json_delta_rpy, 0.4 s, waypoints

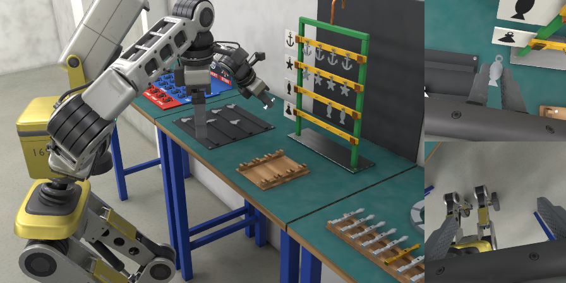R 334 -270 1120, 0 0 -100, 0 -100 0, 110. L 546 293 905, 55 28 -79, 41 -91 -3, 17. Base. Camera 346 -1161 1530, 1 89 -46, 100 -4 -5

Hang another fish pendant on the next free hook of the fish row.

{"right": {"position": {"x": 0.2, "y": -0.1, "z": -0.4}}, "left": {"position": {"x": 62.3, "y": -110.3, "z": 41.1}, "rotation": {"roll": 9.7, "pitch": -22.5, "yaw": 0.9}, "grip": 0.10}}
